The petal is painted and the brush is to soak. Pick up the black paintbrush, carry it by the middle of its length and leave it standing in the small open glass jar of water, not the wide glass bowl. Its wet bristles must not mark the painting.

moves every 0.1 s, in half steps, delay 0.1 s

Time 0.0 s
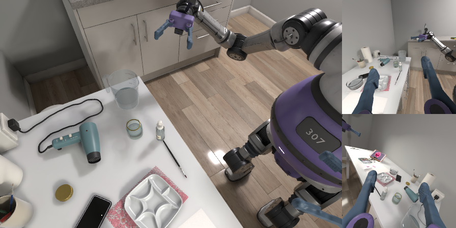C554 R504602399473507404404488526100e583647453 L571597285426507567565481574100e667647229

hold
R498508488
R493520467502500499495
R491534446510504501500
R491546430523508504492
R493550429531508506500
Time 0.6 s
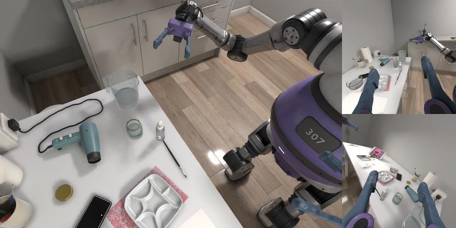C554 R503610388470515406405485527087e584647452 L571597285426507567565481574100e667647229

R496546434534508509492
R497542440535506510500
R500538445536504512492
R500536450537502509500
R501536452537502509492
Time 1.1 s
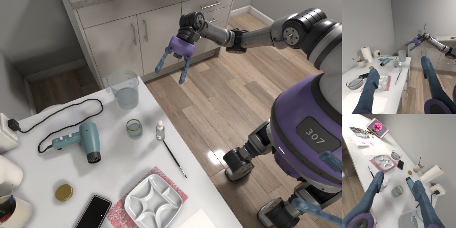C554 R502621372464542417409467523071e578639458 L571597285426507567565481574100e667647229

R500534454536500508500
R501534456536498508492
R502534458537496505500
R505534459537494505493e434450488
R504534461536494503500e436470471
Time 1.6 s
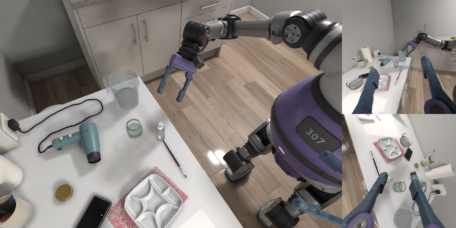C554 R502631359462566435411455507047e562624459 L571597285426507567565481574100e667647229

R503534464535492501494e437490452
R503536464536490499500e441510439
R507538462535488497495e446522427
R507538462535486497500
R507540462536486494497
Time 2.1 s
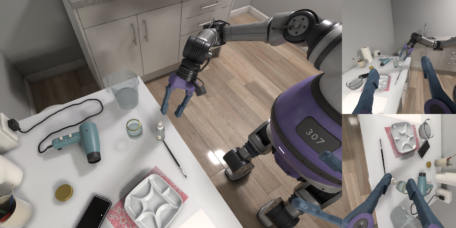C554 R504641349468584457411457483036e547626442 L571597285426507567565481574100e667647229

R507542462534486491500
R508544464533484489500
R509548466530484488500
R509552466529484486500
R507560467527484483500
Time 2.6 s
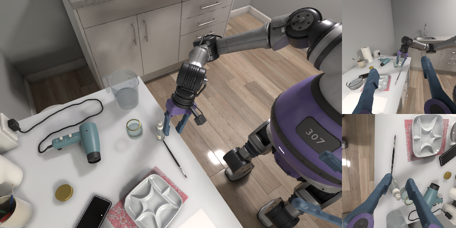C554 R506654339482597481412476459033e538629421 L571597285426507567565481574100e667647229

R508568468528484480500
R508572473523490480500
R507574480517496481500
R503562489511498487500
R502544495
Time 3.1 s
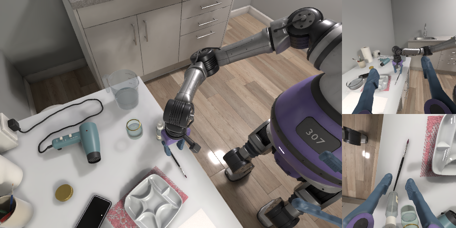C554 R507673333500600500414500449033e537632406 L571597285426507567565481574100e667647229

R500524500e508514498
hold
hold
hold
R500500500
R500502500500500500492
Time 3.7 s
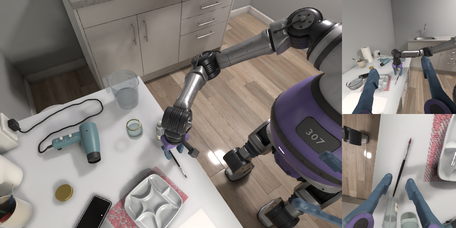C554 R507676333500600500414500449033e538634406 L571597285426507567565481574100e667647228

R499508498
R497516499498500501485
R498522501
R499524503500502500493
R500522500
